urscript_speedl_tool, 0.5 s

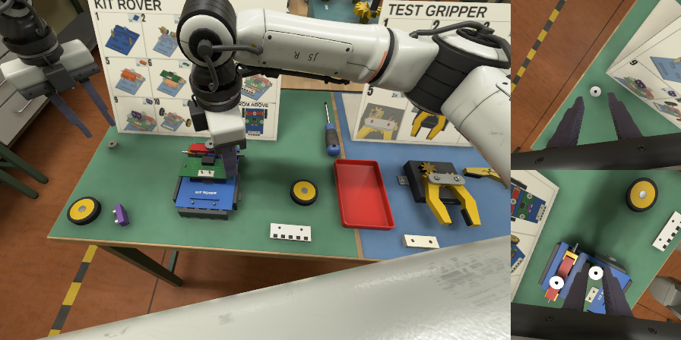R -53 389 276, 0 100 0, 27 0 -96, 23. L -360 389 387, 0 100 0, 75 0 66, 43. Base. Head -11 56. Camera 468, 0 83 56, 100 0 0

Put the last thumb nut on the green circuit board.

speedl(in_tool([-0.001, 0.000, 0.000, 0.00, 0.00, -1.03]), a=5) # right
rq_move(189) # right
speedl(in_tool([0.000, 0.000, 0.000, 0.00, 0.00, 0.00]), a=5) # left
rq_move(170) # left
set_base([0.000, 0.000, 0.000])
set_head([0.00, 0.00])
